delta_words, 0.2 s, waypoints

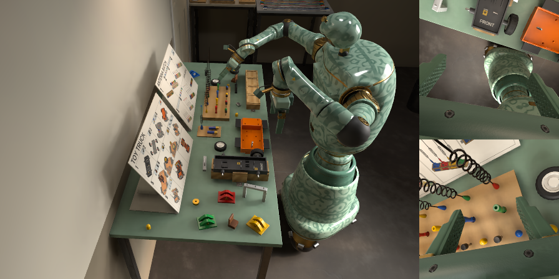R 63 908 1553, -64 76 -13, 13 28 95, 71. L 245 732 932, 0 100 0, -2 0 100, 110. Base. Camera 1017, 0 66 75, 100 0 0

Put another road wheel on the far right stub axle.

R left 16 down 11 away 59 tipaway 9 ccw 4 tipleft 4 L right 0 B500500500
